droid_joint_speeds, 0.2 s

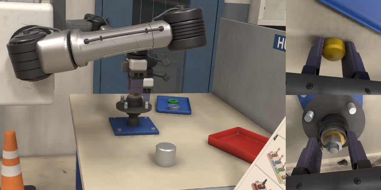R joints 104 13 -100 119 99 -78 104, 356 27 143, 0 0 -100, 0 -100 0, 44. L joints 91 58 -109 114 83 -73 57, 457 295 16, 0 0 -100, 0 -100 0, 33. Torso joints 288. Base. Camera 89 -1163 471, 23 93 -28, 97 -23 6

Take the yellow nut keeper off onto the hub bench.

[-0.02, 0.01, -0.02, 0.01, -0.03, 0.01, 0.00, 0.53, -0.02, -0.01, -0.01, -0.01, -0.02, 0.02, 0.01, 1.00, 0.000, 0.000, 0.000, 0.00]
